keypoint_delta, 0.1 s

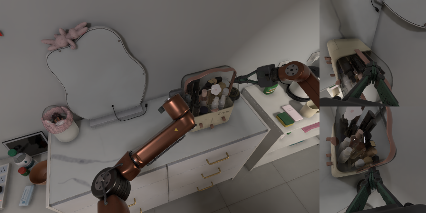R 371 718 734, -60 63 50, -21 -72 65, 0. L 77 718 644, 18 62 76, -21 -73 65, 0. Camera 969, -4 78 62, 100 5 0

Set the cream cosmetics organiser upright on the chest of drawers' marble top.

R486502500495501493493495498 L509502500508498500508498500
